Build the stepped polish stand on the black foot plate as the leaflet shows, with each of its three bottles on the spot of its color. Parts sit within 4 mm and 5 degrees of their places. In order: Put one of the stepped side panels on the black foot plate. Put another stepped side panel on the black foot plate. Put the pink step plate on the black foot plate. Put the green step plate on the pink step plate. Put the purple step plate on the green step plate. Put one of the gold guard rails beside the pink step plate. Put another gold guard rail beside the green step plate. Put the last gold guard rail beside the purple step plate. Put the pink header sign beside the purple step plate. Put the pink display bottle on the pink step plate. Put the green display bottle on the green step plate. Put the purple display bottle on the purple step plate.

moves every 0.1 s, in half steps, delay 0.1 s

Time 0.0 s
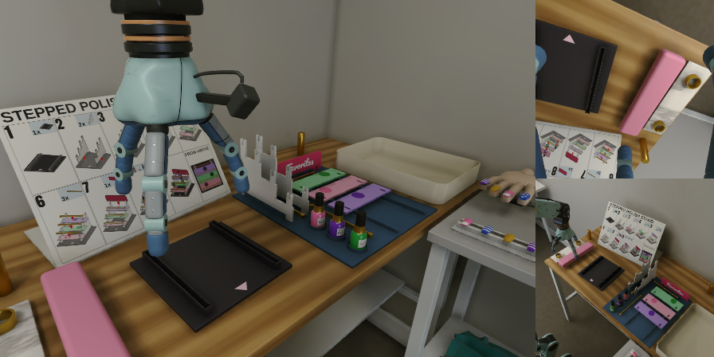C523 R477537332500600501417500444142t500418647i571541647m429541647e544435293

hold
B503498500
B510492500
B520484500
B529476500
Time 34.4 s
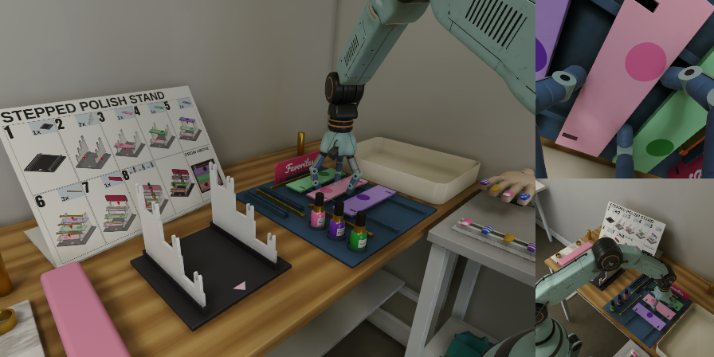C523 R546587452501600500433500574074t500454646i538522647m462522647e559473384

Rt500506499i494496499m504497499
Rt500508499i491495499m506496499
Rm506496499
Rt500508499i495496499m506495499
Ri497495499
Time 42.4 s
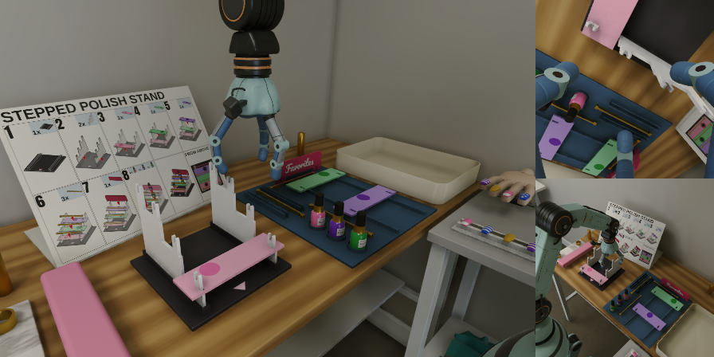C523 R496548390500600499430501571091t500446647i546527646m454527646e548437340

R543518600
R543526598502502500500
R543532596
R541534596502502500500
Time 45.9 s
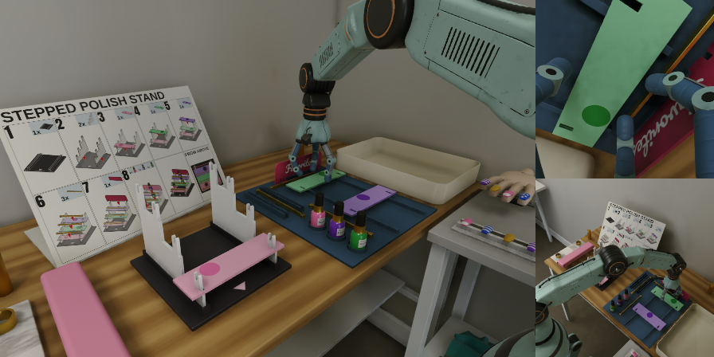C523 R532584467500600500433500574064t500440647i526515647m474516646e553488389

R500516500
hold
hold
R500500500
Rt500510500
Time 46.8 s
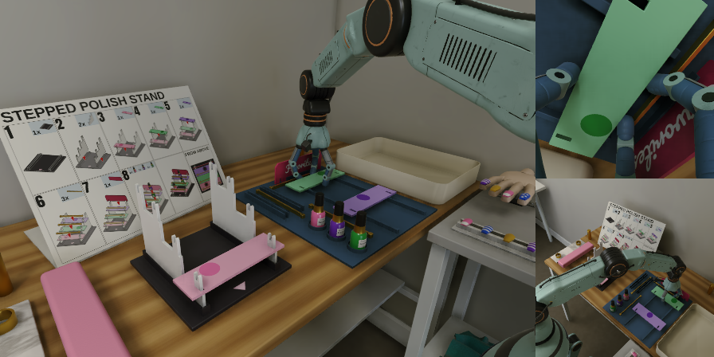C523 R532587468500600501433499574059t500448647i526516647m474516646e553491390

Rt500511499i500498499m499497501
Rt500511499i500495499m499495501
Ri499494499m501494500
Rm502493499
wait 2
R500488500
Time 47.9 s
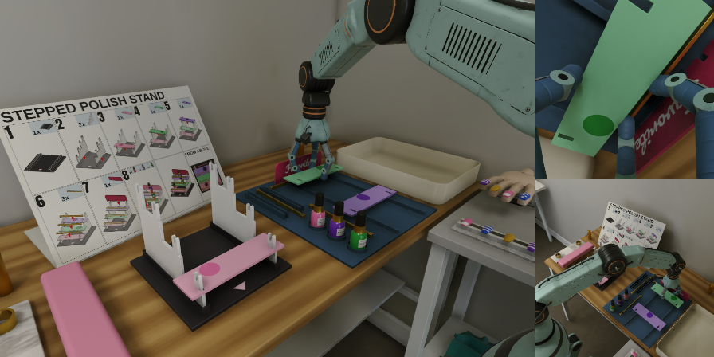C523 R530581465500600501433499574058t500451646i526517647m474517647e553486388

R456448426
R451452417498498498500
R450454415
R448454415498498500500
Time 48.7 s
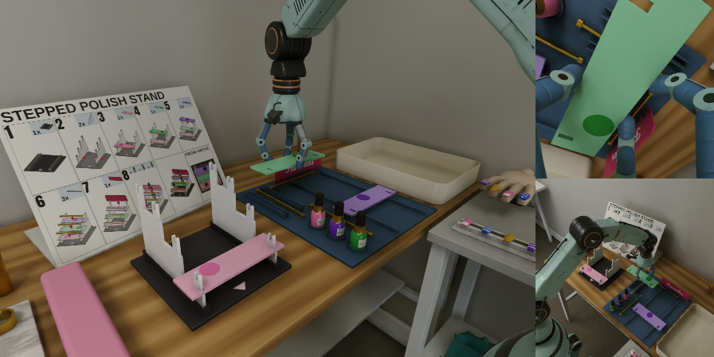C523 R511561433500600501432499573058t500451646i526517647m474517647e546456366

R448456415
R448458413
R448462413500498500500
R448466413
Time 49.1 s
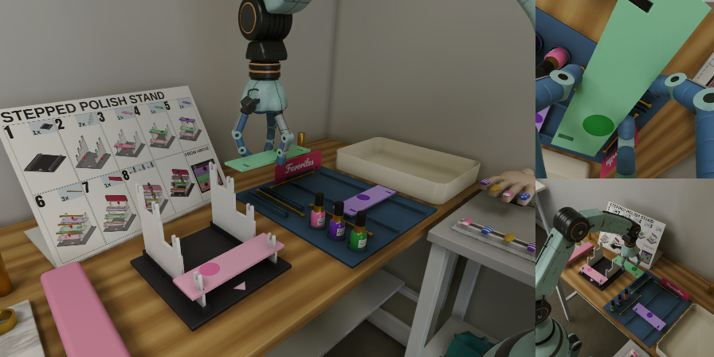C523 R498551411500600501431499573058t500451646i526517647m474517647e545446354

R446470411498498500500
R446476409
R446486409498498498500
R446504411
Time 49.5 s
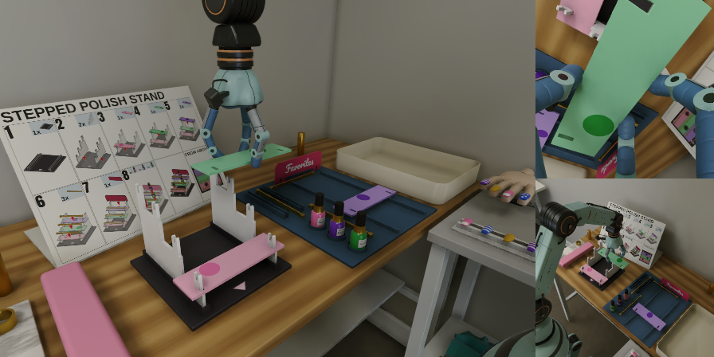C523 R488546394500600501431499572058t500451646i526517647m474517647e544441343

R448524415498498500500
R460550432
R472570451
R485564473
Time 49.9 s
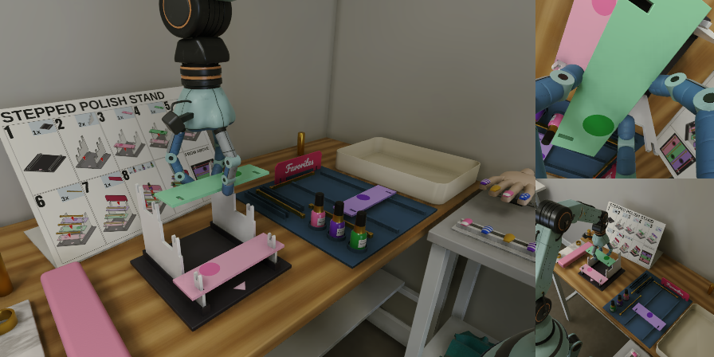C523 R476553375501600501430500571058t500451646i526517647m474517647e539441339

R495546490
R500524498
R500508500
hold
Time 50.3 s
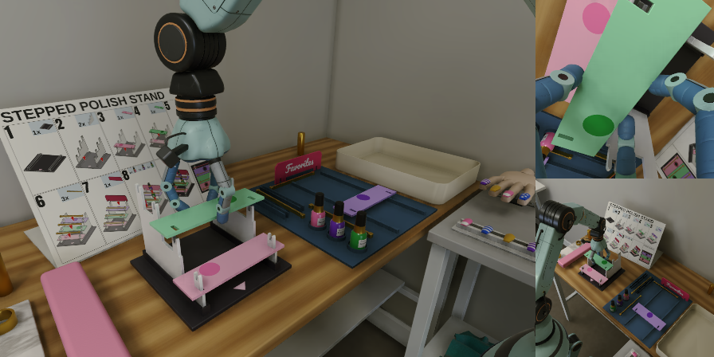C523 R475561373500600500430500571058t500451646i526517647m474517647e534445340

hold
hold
R498502502502500500500
R498504504504500500500
R498506504
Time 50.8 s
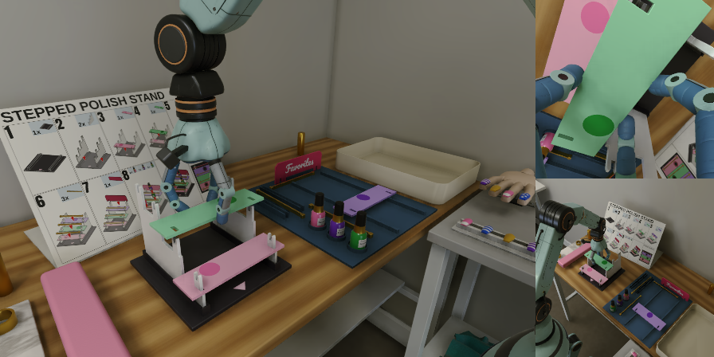C523 R475562373500600501430499571058t500451646i526517647m474517647e534445340

R496508504
R496510502
R500512500
R500512500
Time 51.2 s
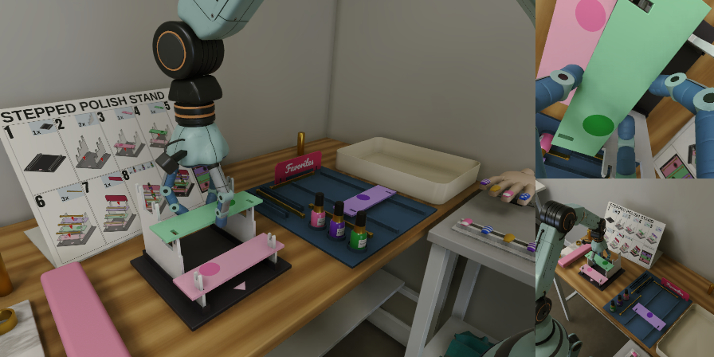C523 R474564374500600502430499571058t500451646i526517647m474517647e533446341

R500514500
R500520500
R500528500
R500528500
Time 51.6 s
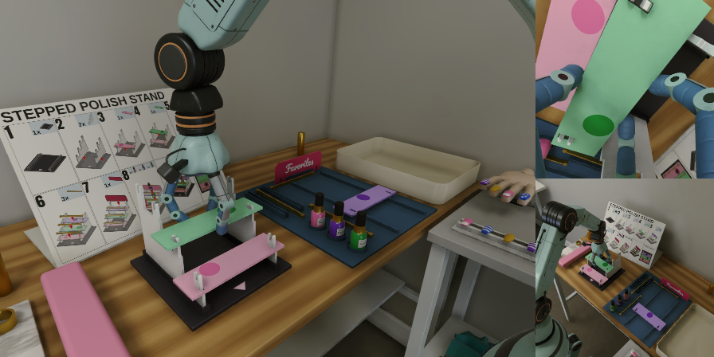C523 R474567374500600502430499571058t500451646i526517647m474517647e531447342

R500522500
R502512500
hold
hold
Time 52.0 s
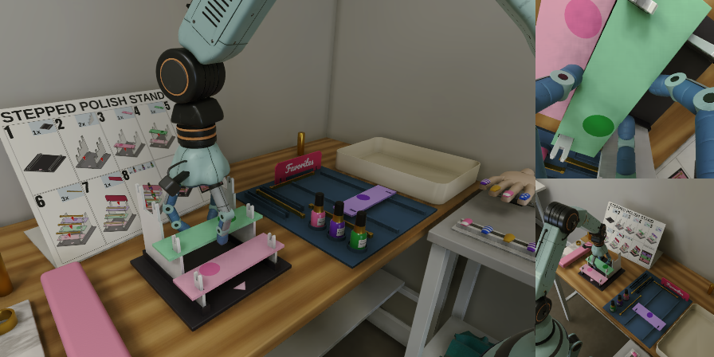C523 R474572374500600502430499571058t500451646i526517647m474517647e529449343

hold
Rt500491500i504502500m496502500
hold
Rt500491500
Rt500491499i504502500m496502500
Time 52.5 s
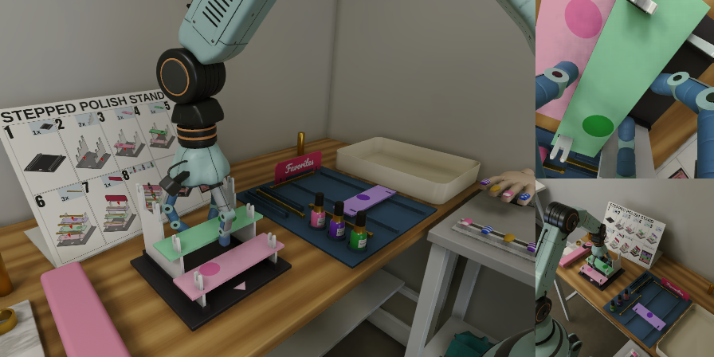C523 R474572374500600502430499571067t500444647i529519647m471519647e529449343

Rt500494500i504503500m496502500
Ri504502500m496502500
Ri504501500m496501500
hold
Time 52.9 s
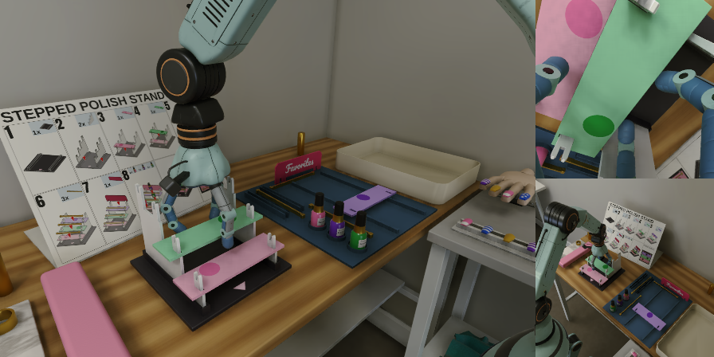C523 R474572374500600502430499571078t500437646i533521647m467521647e529449343

Rm498500499
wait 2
R500486500m499500500
R500472500
R500472500
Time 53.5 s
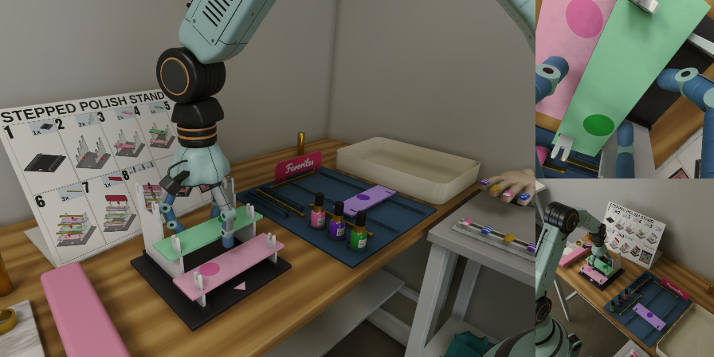C523 R474571374500600502430499571080t500437647i535521647m465521647e530449343

R500480500
R498488500
hold
hold
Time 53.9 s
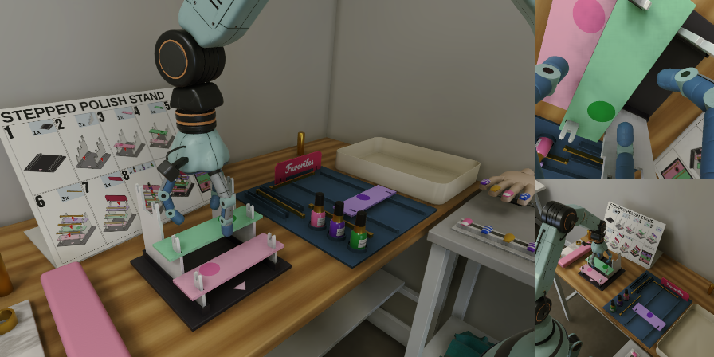C523 R474566374500600502430499571081t500437647i535521647m465521647e532447341

hold
R502470502t500513500i508504500m493504500
R507436505
R520414514t500511500
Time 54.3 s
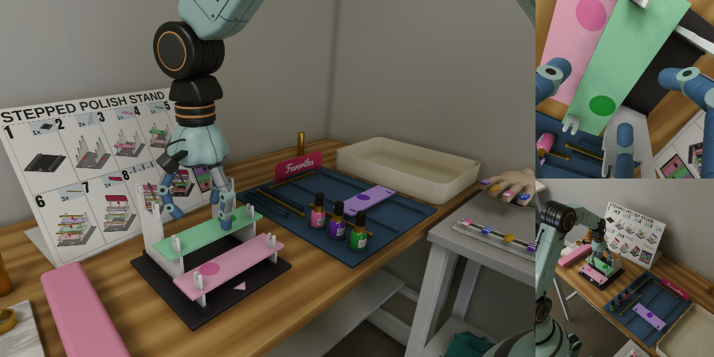C523 R474563374500600502430499571081t500440647i536522647m464521647e533446341

R535410524
R555422540
R572446552m499500500
R581476560498502498500
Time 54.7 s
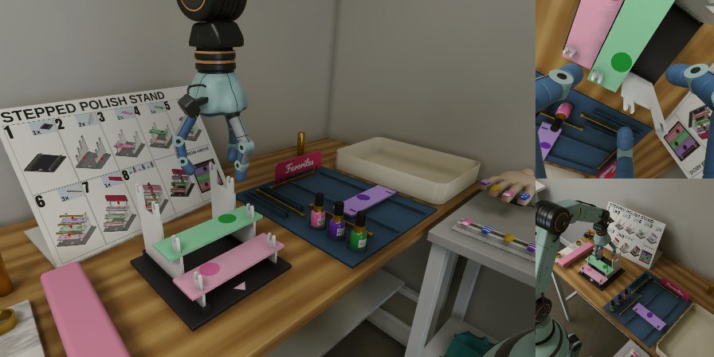C523 R484544381500600502430498571083t500450647i543525647m458525647e544438337

R588496565
R588514565500502500500
R587526563
R585534559500502498500
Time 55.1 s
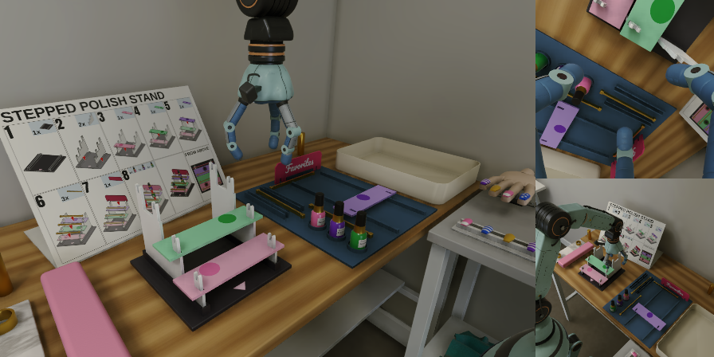C523 R503544395500600501430499572083t500450647i543525647m458525647e552435339

R583538561
R581542560502502500500
R581546558502502500500
R581550558
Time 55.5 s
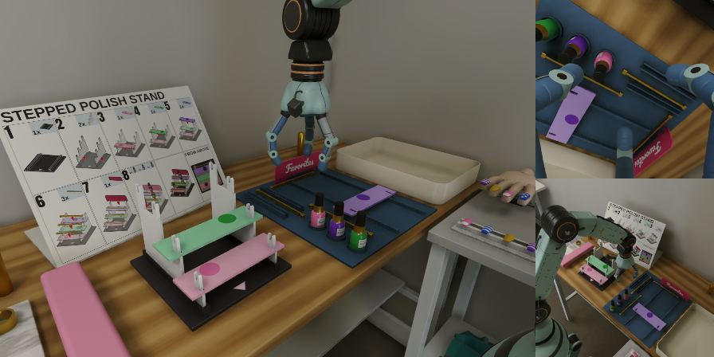C523 R521553408500600501431499573083t500450647i543525647m458525647e555437346

R579550558500502500500
R577552556
R576554554502502498500
R574552550502502498500
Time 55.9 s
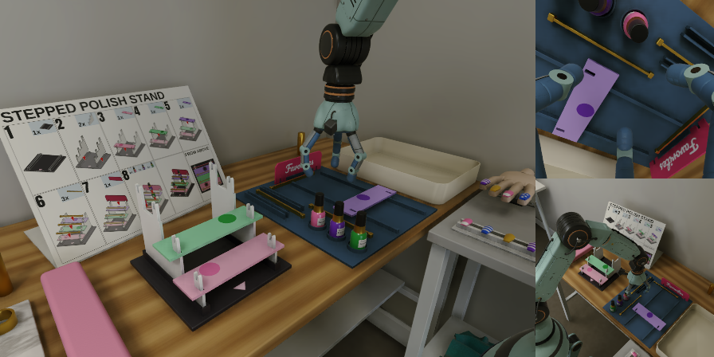C523 R538564420500600500432500574083t500450647i543525647m457525647e558443357

R568550549500502500500
R552540537500502500500
R535528526
R517512512
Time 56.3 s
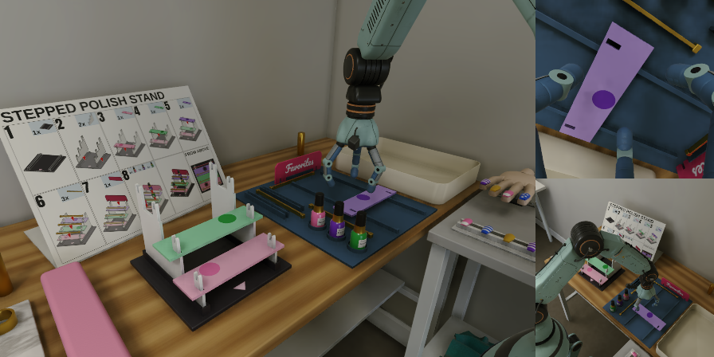C523 R551574429500600500433500574083t500450647i543525647m457525647e562450367

R506504503
R500500500
hold
hold
R518516514
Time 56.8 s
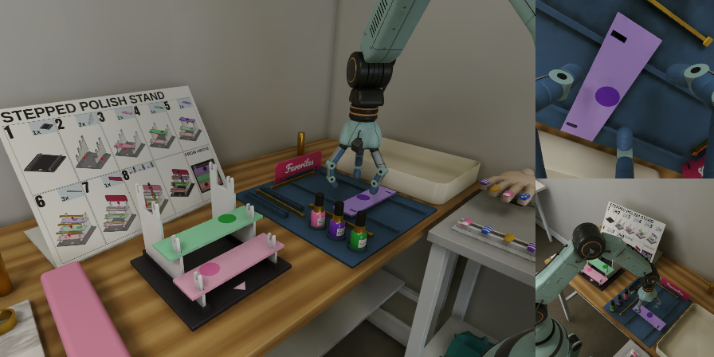C523 R553575430500600500433500574083t500450647i543525647m457525647e562452369

R533534529
R536546530
R529548525
R513538513502500500500
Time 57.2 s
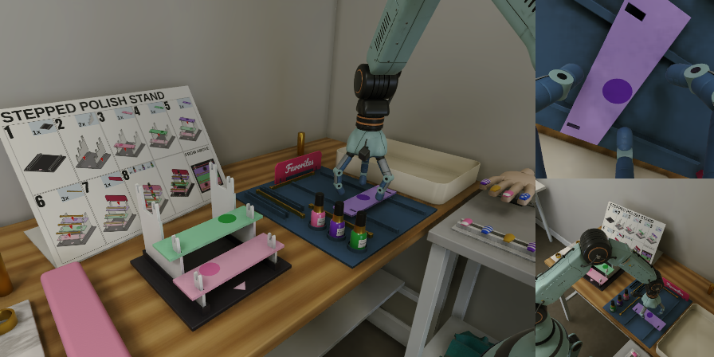C523 R559582435500600500433500574083t500450647i543525647m457525647e564457374

R504528504
R500516498
hold
R500500500
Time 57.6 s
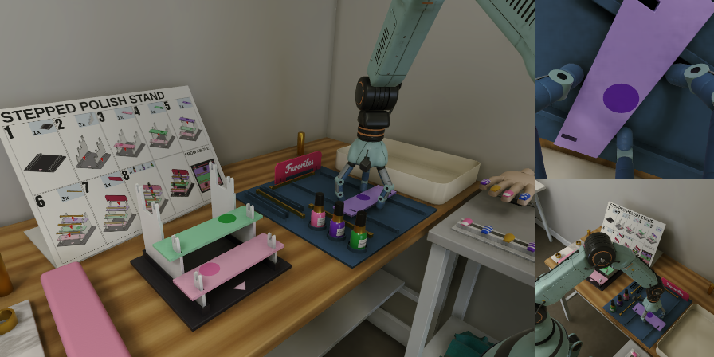C523 R560587436500600501433500574083t500450647i543525647m457525647e565461378

hold
Rt500505500i496497500m504498500
hold
Rt500505500i496497500m504498500
Rt500505500i496498500m504497500
Rt500500499i499500500m504497500
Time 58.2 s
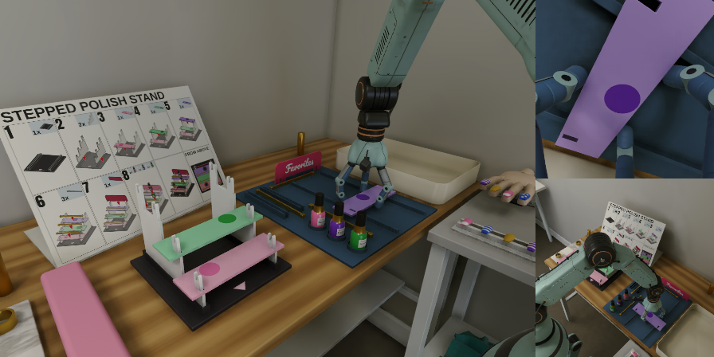C523 R560588436500600501433500574074t500455647i539523647m461523647e565461378

Rt500499500m504497500
Rt500503499i497497499m503498499
Rt500509499i492495498m505496498
Rm505497499
Ri494496499m505496499
Ri497495499
Ri497495500m504495499
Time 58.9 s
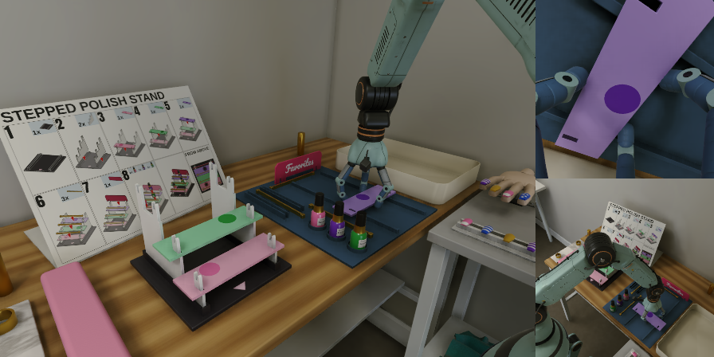C523 R560588436500600501433500574069t500455646i535522646m465522646e565461378

Rm503495499
R500498500
R500486500
R500472500
R493454495i498494499m502494499
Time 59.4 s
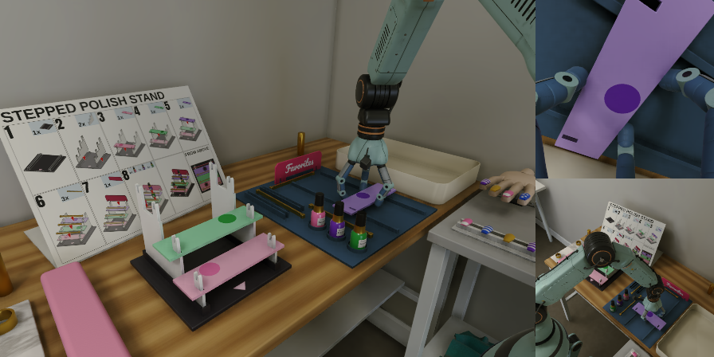C523 R560585436500600501433500574069t500455646i535522646m465522646e565460377

R483438490
R461428476
R440432462500498500500
R427440454
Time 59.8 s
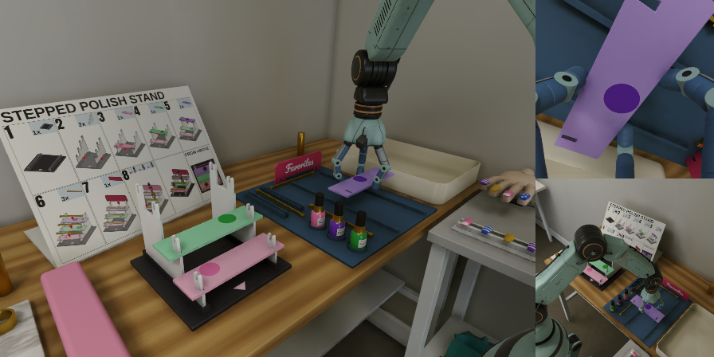C523 R556574434500600501433499575069t500455647i536521646m464521646e564453370

R420448448498498500500
R418456449
R416462447498498500500
R416464447
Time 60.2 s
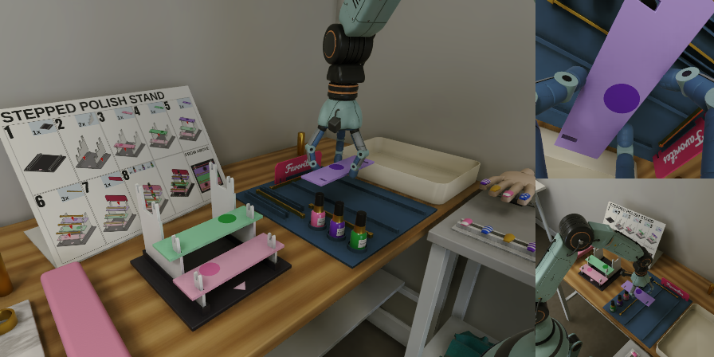C523 R537561422500600501432500573069t500455647i536521646m464521646e558444359

R413466445
R413468443498498500500
R413470445
R413472445
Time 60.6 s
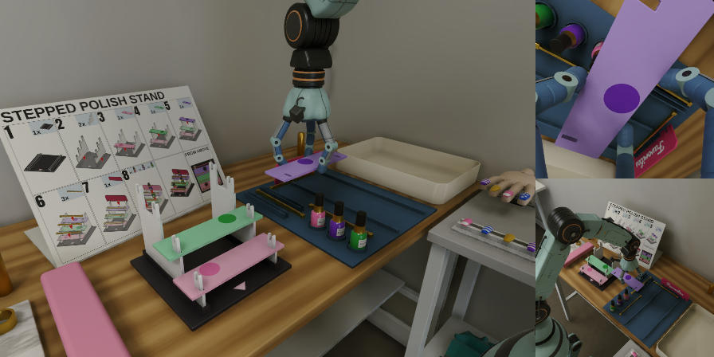C523 R518554409501600501431500573069t500455647i536521646m464521646e554440350

R412474445500498500500
R413476445
R412478445
R409482444498498500500
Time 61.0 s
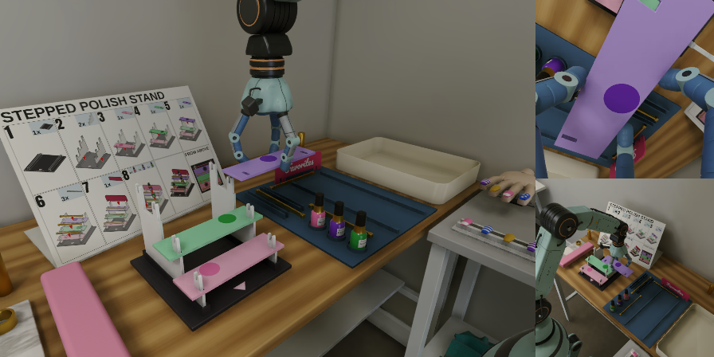C523 R499549397501600501431500572069t500455647i536521646m464521646e549439344

R411490443
R413502445498498502500
R424514450
R448524467
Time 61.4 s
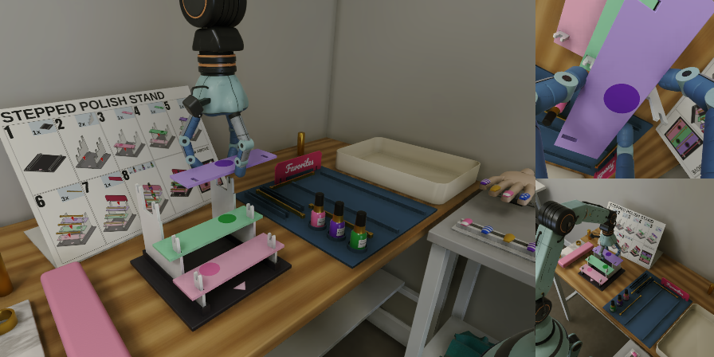C523 R480548385501600500430501571069t500455647i536521646m464521646e541441341

R474528485
R491520495
hold
hold
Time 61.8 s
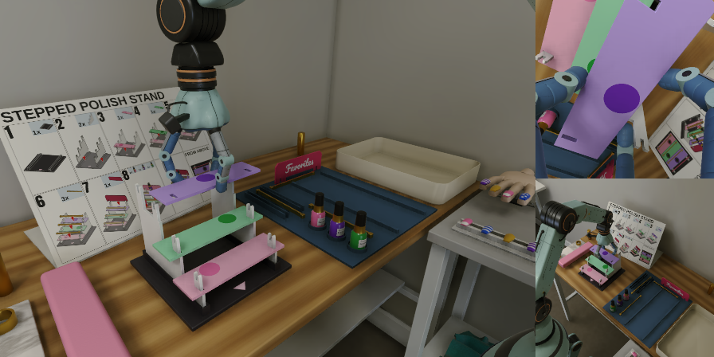C523 R474552382501600500430500571069t500455647i536521646m464521646e536444342

hold
hold
R480502504
R462504506498498500500
R461504508
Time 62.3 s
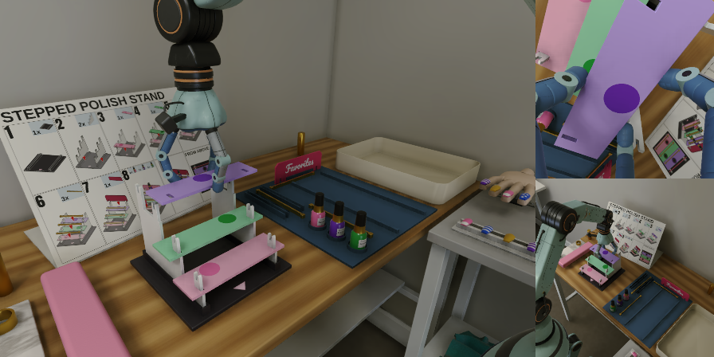C523 R471552383500600500430500571069t500455647i536521646m464521646e535445342

R471502507498500500500
R484506504
R492508503
R496510502
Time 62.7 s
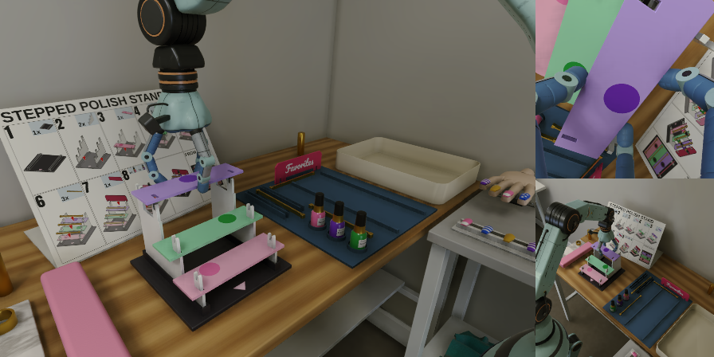C523 R466554384500600498429501571069t500455647i536521646m464521646e530449344

R500512502
R500512500i499495499m501495500
R500514500
R500522500
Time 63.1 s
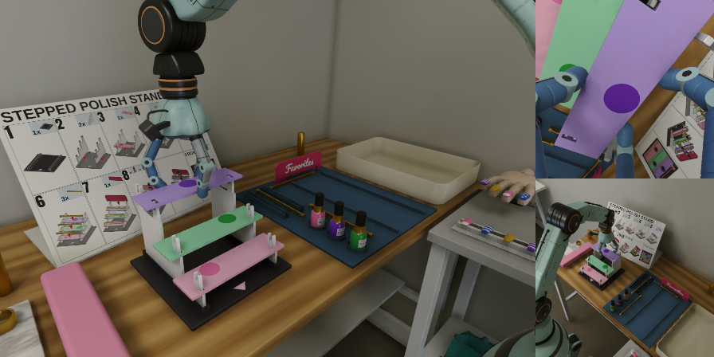C523 R466556384500600498429501571069t500455647i536521646m464521646e529450345

R502528500
R502528500
R500522500
R500512500
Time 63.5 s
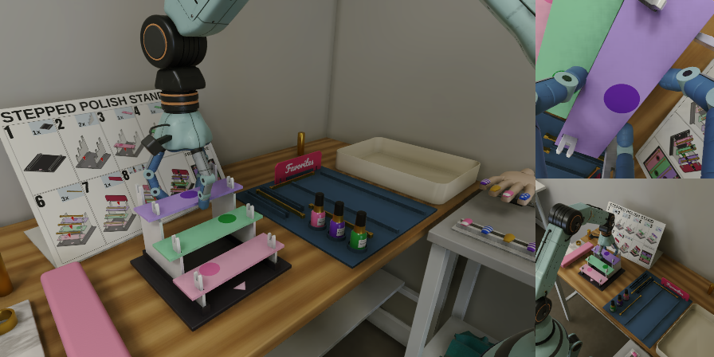C523 R466562384500600498429501571070t500455647i536521646m464521646e528452346

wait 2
Rt500504500i499497500m501497500
Rt500499500i499500500m500499500
Rt500498500i502501500m498501500
Rt500496500i504502500m496502500
Rt500491500i511505500m489506500
Rt500492500i511505500m488506500
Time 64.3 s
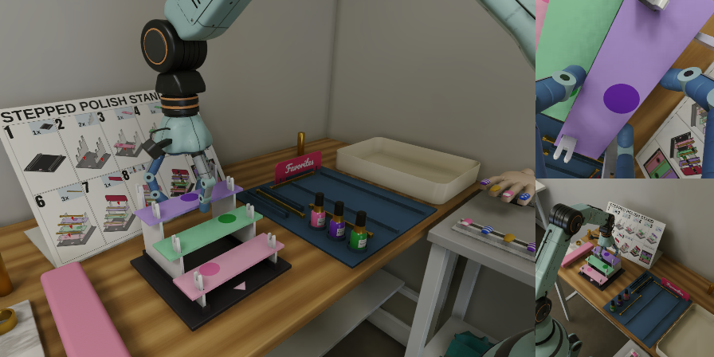C523 R466563384500600499429501571074t500452647i537522646m463522646e527453346

Rt500496500i507504500m493504500
Ri502501500m498501500
Rt500501500
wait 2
R500486500
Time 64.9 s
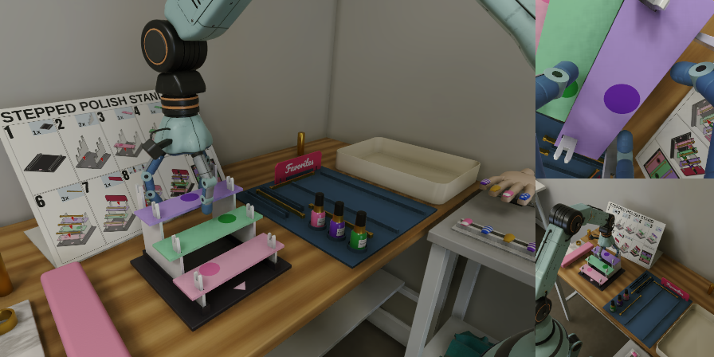C523 R466563384500600498429501571092t500446647i546527646m453527647e527453346

R500472500
R500472500
R500478500
hold
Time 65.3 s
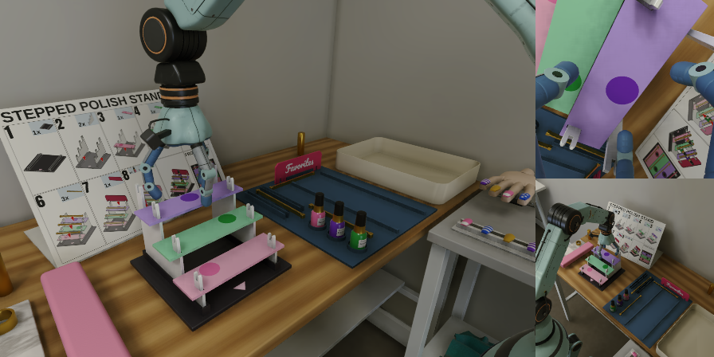C523 R466558384500600499429501571092t500446647i546527646m453527647e529451345

hold
R500500500
hold
R500496500t500505500i494497500m505497500
R506472501500496500500t500511500i489494500m510494500
